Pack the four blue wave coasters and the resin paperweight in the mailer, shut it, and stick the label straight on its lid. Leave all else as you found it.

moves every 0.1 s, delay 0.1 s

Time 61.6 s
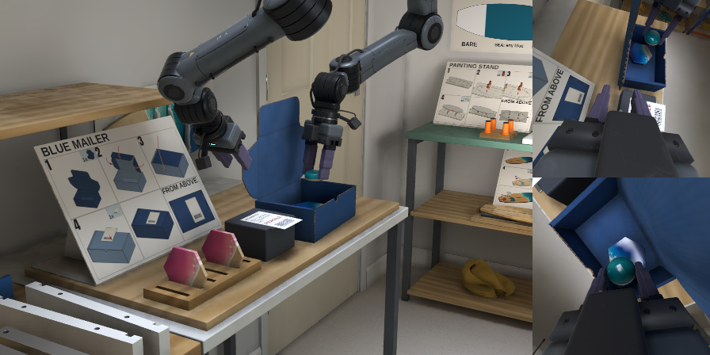C515 R527616683483598488441500581049e602531746 L484599648536570562587500450040e513511574

R476500461500501500500
R481500470500501500500
R487500480
R494500490
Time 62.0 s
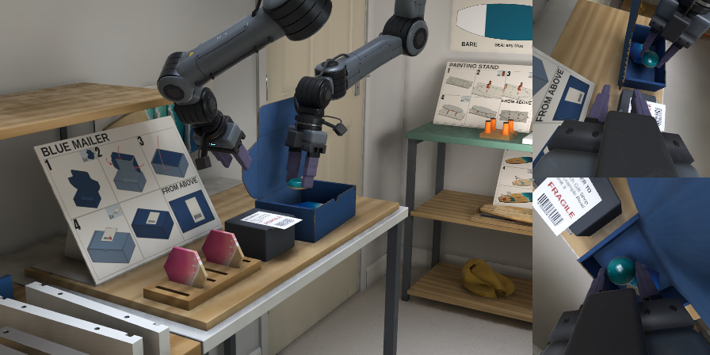C515 R517616667484598488442500582049e590534733 L484599648536570562587500450040e513511574

hold
hold
hold
hold
R500513501
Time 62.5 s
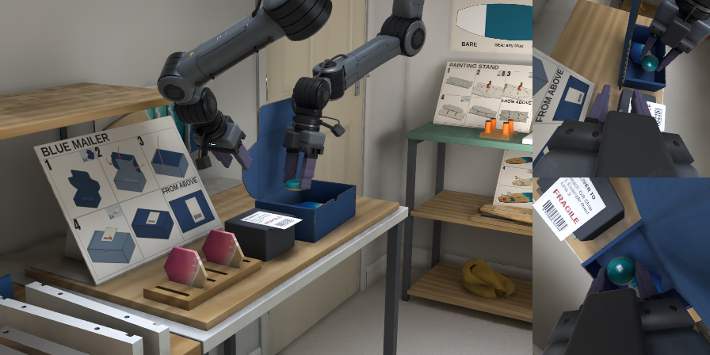C515 R516616665483598488442500582049e588534731 L484599648536570562587500450040e513511574

R500526501
R500535500
R500539499
R500536500
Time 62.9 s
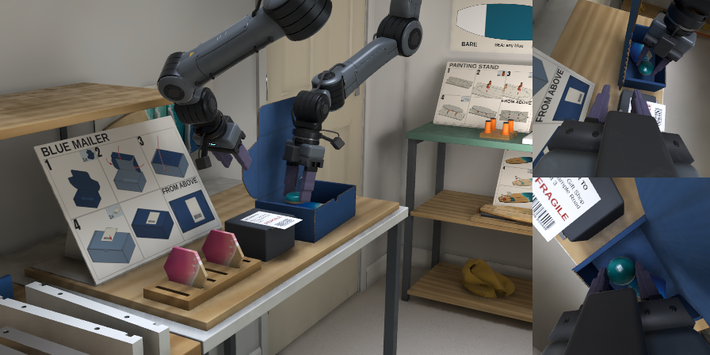C515 R516627665484598488442500582049e585534728 L484599648536570562587500450040e513511574

R500530500
R500522501500501501500
R500516500500501501517
R501508500500500500500
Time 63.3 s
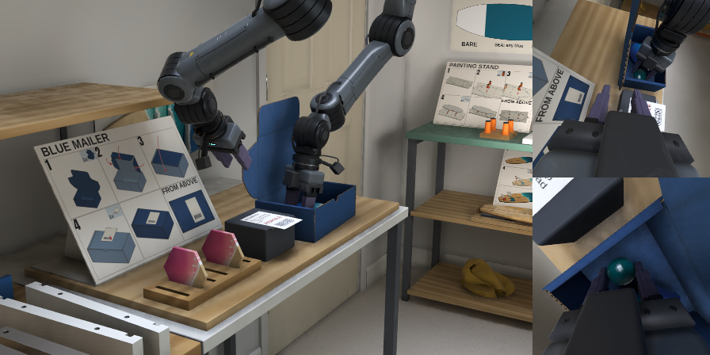C515 R516641666483598488443500582049e579533722 L484599648536570562587500450040e513511574

R500502500
hold
hold
hold
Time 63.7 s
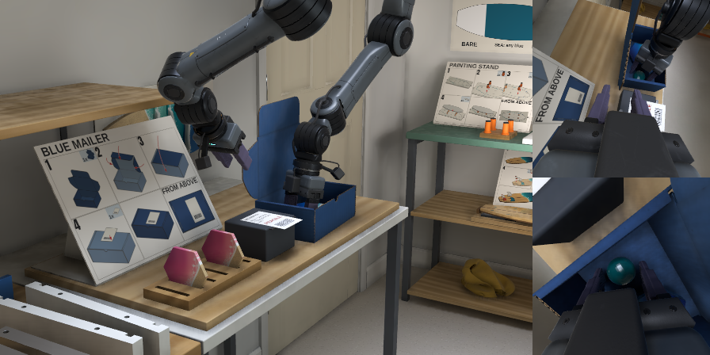C515 R517643665483598488443500582066e578533720 L484599648536570562587500450040e513511574

hold
hold
R501486499
R502471499
R505460501500499500500
